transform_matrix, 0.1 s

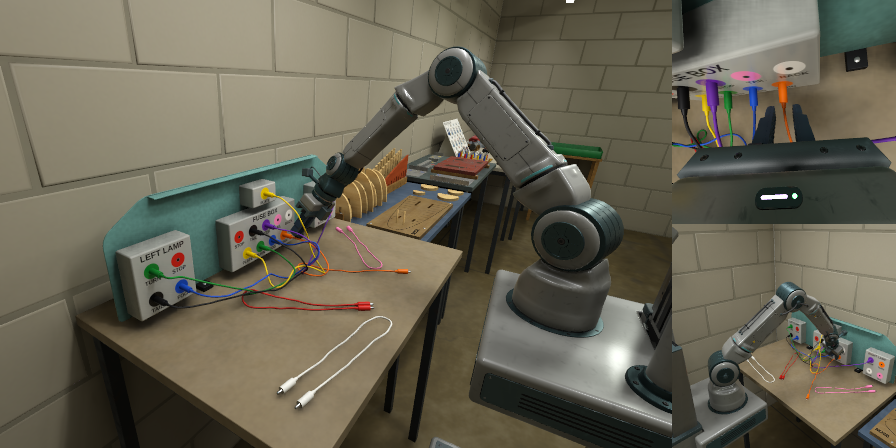R 701 -83 84, 51 18 -84, -6 -97 -25, 23. Base. Camera 173 723 492, 42 -83 -37, -88 -46 4
matrix: 0.859 -0.061 0.508 0.701 -0.177 -0.967 0.183 -0.083 0.480 -0.247 -0.842 0.084; gripper: 0.023
base: 0.000 0.000 0.000

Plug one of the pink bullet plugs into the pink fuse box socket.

matrix: 0.856 -0.087 0.509 0.652 -0.193 -0.968 0.158 -0.095 0.479 -0.233 -0.846 0.106
